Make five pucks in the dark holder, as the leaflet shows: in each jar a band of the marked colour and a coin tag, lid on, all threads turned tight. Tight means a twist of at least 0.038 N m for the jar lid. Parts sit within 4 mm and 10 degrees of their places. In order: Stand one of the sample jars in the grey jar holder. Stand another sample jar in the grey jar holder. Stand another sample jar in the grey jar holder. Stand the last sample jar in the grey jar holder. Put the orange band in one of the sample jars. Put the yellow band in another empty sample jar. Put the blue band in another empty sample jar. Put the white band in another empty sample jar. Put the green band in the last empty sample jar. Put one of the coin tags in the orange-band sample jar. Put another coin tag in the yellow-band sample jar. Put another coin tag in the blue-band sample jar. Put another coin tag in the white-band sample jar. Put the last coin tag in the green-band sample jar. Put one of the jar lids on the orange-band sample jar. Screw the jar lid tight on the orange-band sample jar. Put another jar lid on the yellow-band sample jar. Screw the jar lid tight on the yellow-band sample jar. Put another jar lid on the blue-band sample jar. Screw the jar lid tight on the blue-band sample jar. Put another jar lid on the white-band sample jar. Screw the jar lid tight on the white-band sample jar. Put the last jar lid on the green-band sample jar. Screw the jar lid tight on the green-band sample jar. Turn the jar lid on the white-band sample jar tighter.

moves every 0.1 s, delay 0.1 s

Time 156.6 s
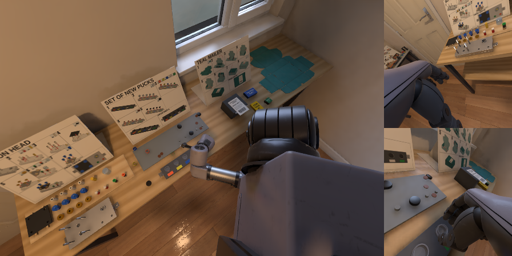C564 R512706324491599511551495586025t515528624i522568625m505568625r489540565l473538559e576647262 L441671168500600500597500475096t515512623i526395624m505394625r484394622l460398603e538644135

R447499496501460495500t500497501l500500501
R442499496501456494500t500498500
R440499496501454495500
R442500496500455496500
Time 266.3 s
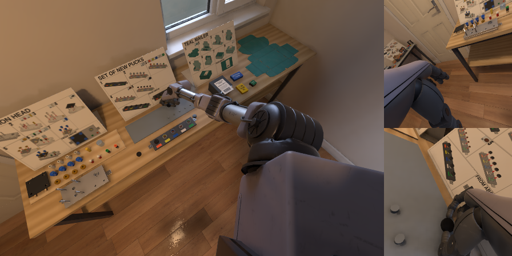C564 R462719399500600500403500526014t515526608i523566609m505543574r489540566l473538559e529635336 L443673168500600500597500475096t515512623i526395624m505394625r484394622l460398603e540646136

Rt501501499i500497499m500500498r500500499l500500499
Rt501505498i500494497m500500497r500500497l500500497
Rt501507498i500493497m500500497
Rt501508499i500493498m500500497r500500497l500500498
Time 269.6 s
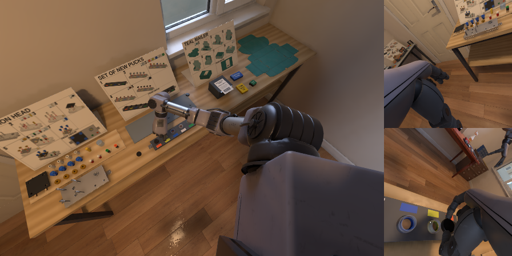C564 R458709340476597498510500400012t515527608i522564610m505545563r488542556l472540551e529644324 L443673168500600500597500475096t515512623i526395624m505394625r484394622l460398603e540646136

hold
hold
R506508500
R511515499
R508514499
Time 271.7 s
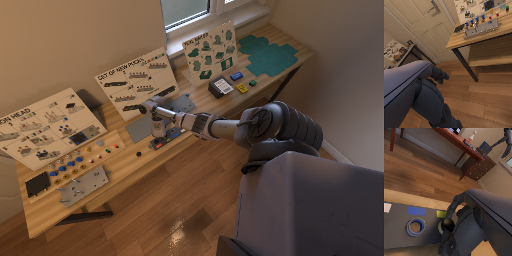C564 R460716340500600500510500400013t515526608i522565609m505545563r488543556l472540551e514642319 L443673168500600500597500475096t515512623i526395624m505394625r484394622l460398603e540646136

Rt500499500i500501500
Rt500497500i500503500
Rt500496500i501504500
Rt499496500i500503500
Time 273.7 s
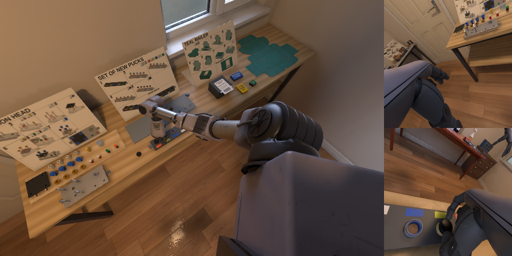C564 R460714340500600502507502400012t514526608i522563609m505544571r489540562l473537556e516643318 L443673168500600500597500475096t515512623i526395624m505394625r484394622l460398603e540646136

R502505500500555501500t504518493i499483491m500500497r500501497l500501498
R503506500499557501500
R503506500499557501500t504519492i498482490m500500497r500501498l500501498
R504506500500557501500
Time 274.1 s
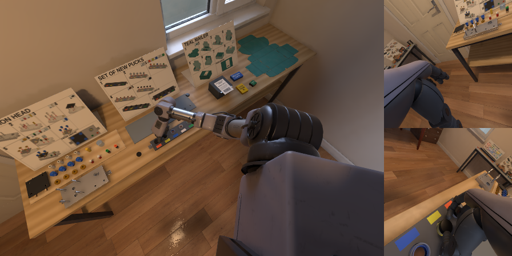C563 R459710343502600502436503424012t514526608i522563609m505544567r488541558l473538554e540642324 L443668171500600500597500475096t515512623i526395624m505394625r484394622l460398603e540641138

R505506499500558501500t505520492i499481490m500501498r500501499l500501498
R505506499500557501500
R505506499500556500500t506521491i499480489m500501498r500501499l500501499
R505506498500558500500
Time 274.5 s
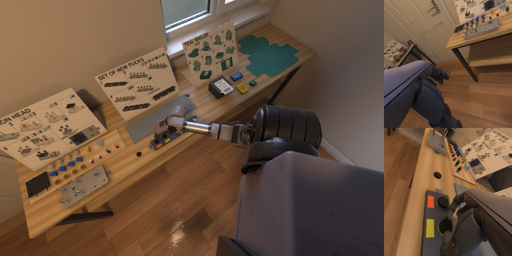C564 R460715341503600500400503499012t513526608i522563609m505545564r488542557l472539551e555651310 L443673168500600500597500475096t515512623i526395624m505394625r484394622l460398603e540646136

R505506497501558500500
R504506497501557499500
R504506497501557499500
R503505496501557499500
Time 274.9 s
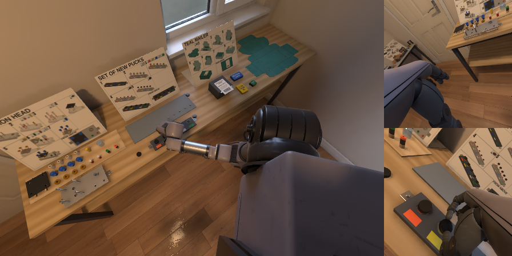C564 R461715341501600497435503576012t514526608i522563609m505545563r488543556l472540551e551657291 L443673168500600500597500475096t515512623i526395624m505394625r484394622l460398603e540646136

R503505496501557499500
R503506495500558499500
R502505495500558499500
R502505495500553498500t504516494i499485492
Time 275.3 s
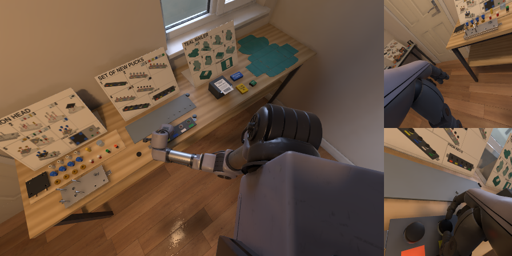C564 R461715341498600498516503599012t514526608i522563609m505545563r488543556l472540551e533657283 L443673168500600500597500475096t515512623i526395624m505394625r484394622l460398603e540646136

R501503496500533498500t501506498i499494498
R500502497t500499500i500500501
R500501498i500501500
Rt500498500i500501500
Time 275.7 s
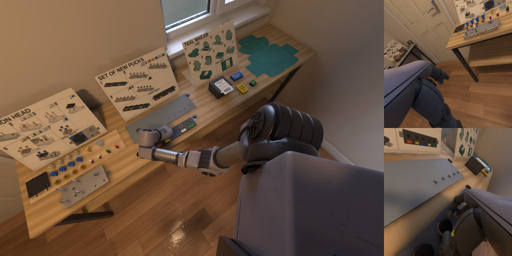C564 R461715340498600499562502578013t514526608i522563610m505545563r488543556l472540551e520654285 L443673168500600500597500475096t515512623i526395624m505394625r484394622l460398603e540646136

Ri500501499
R499500500t500497500i500503500
Ri500504500
R500499500500496500500t500499500
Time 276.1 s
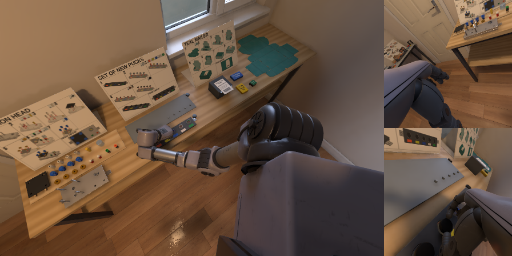C564 R461715340499600499562502578016t514524608i523566609m505545563r488543556l472540551e519654286 L443673168500600500597500475096t515512623i526395624m505394625r484394622l460398603e540646136

R500499501500476500500i500502500m500499503r500499503l500499502
R501499502500455500500t501501500m500499506r500498506l500499504
R502499501500445500500m500500506r500498506l500499504
R500499502500443500500t501500500m500500506r500499505l500499505
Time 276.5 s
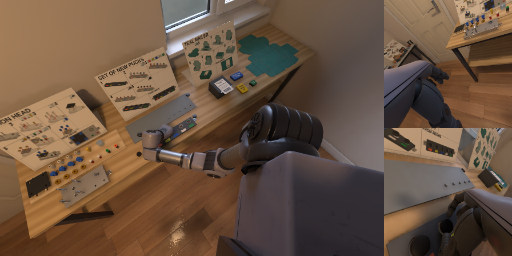C564 R461715340500600498531502595018t514523608i523569609m505544566r488541559l473539553e528656284 L443673168500600500597500475096t515512623i526395624m505394625r484394622l460398603e540646136

R499499502500443501500m500500505r500499504l500499504
R499499502500443501500m500499504l500499503
R499499501500443501500t501500500
R498499501500443501500l500500501
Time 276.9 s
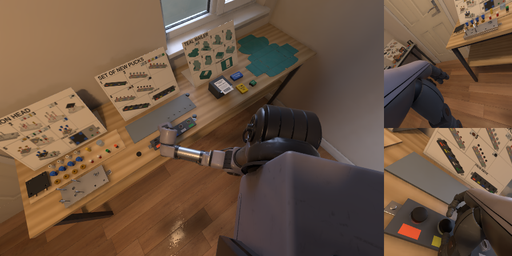C564 R461715341503600498448503585018t515523608i523569609m505544573r489540565l473538558e547657288 L443673168500600500597500475096t515512623i526395624m505394625r484394622l460398603e540646135

R498499501499442501500m500500501
R498499501499442501500
R498499500499443501500
R498499499499442501500
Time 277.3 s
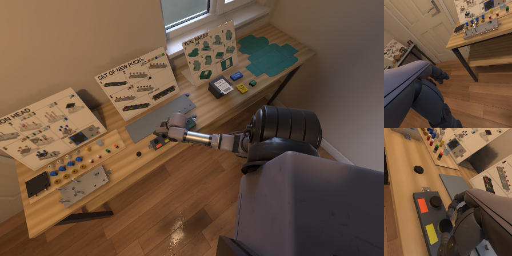C564 R460715341503600501401503516018t516523608i523569609m505543574r489540566l473538559e555653305 L443673168500600500597500475096t515512623i526395624m505394625r484394622l460398603e540646135

R498499499498443500500
R498499499498442500500
R498500499498443500500
R499500498499443500500
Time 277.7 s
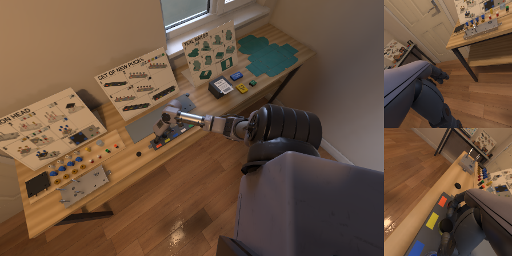C564 R460715340502600503425503434018t516523608i523569609m505543574r489540566l473538559e544647320 L443673168500600500597500475096t515512623i526395624m505394625r484394622l460398603e540646136

R500500497499442499500
R500499498499446499500t500502500i500499500
R500498498499467499500t500505500i500495500
hold
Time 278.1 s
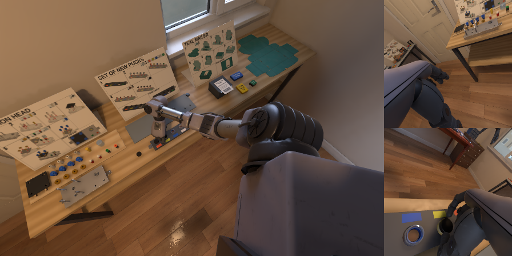C564 R459715340499600503499503400017t516523608i523569609m505543574r489540566l473538559e519644319 L443673168500600500597500475096t515512623i526395624m505394625r484394622l460398603e540646136

R501500500t500499500i500495500
Ri500498500
Rt501506498i500494497m500500499r500500499l500500499
Rt502515495i499488493m500500497r500500497l500500497
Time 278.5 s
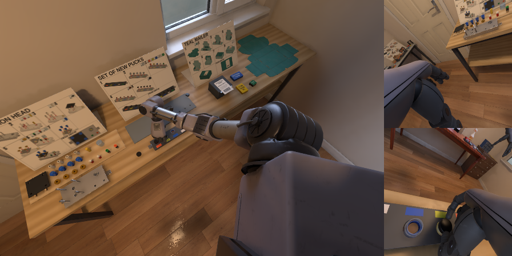C564 R459715339499600502509502400014t515524608i522564610m505543574r489540566l473538559e515643318 L443673168500600500597500475096t515512623i526395624m505394625r484394622l460398603e540646136

Rt502520492i499484490
R500501500500503500500m500500497r500500497l500500498
R501503500500524500500t503521491i498481490m500500497r500500497l500500498
R501504501500546500500m500500497l500500498
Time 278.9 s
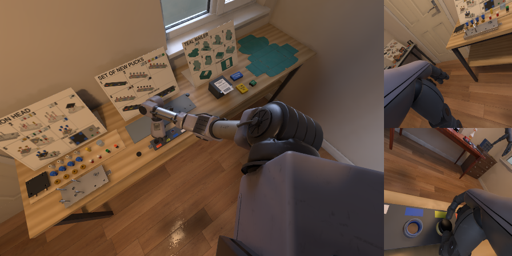C564 R459715340500600502507502400012t515526608i522563609m505543571r489540562l473538557e516643318 L443673168500600500597500475096t515512623i526395624m505394625r484394622l460398603e540646136

R502505500500555500500m500500497r500500497l500500498
R503506500500557500500
R504506500500557501500m500500497r500501497l500501498
R504507499500557501500
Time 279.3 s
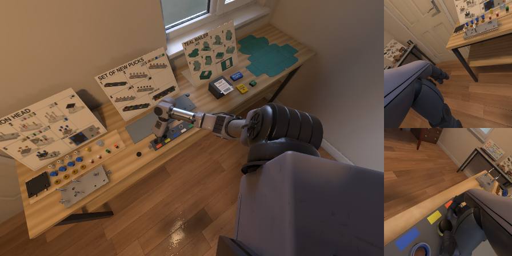C563 R459710343503600502435504424011t514527608i522563609m505543567r489540559l473538554e539642323 L443668171500600500597500475096t515512623i526395624m505394625r484394622l460398603e540641138

R505507499500557501500m500500497r500501499l500501498
R505508498500557501500i498481489m500501498r500501499
R506508498500557501500
R506508497500557500500m500501499r500502499l500501499
